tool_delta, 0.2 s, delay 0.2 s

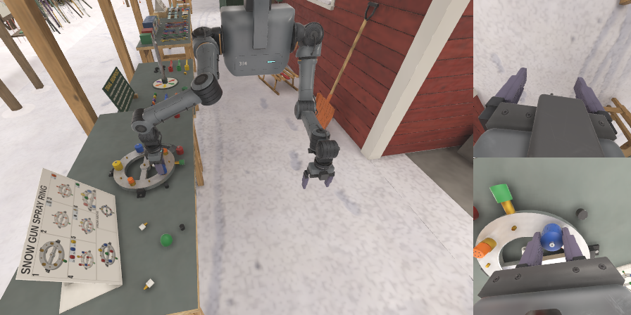R -387 767 746, 0 100 0, 12 1 -99, 38. L 332 785 643, 0 100 0, -100 0 -8, 94. Base. Camera 832, -2 69 73, 100 3 0

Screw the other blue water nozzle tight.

R500500500500500603494 L500500500
